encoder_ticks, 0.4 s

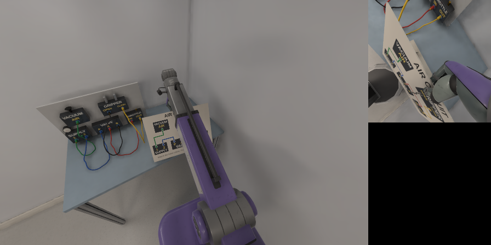R joints 2 106 144 -4 -112 -23, 590 -30 245, -65 -25 -72, 68 23 -70, 0, tips 16 42 121, 19 56 121, 3 51 123, -12 49 119, -28 51 106. Torso joints 634. Base. Camera 32 141 775, 65 -26 -72, -37 -93 0
2070,3255,144,2002,771,1790,0,16,42,121,19,56,121,3,51,123,-12,49,119,-28,51,106,634,0,0,2048

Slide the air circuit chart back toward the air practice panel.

2067,3256,141,2002,770,1792,0,18,78,97,19,35,113,5,36,115,-12,50,119,-28,51,107,634,0,0,2048
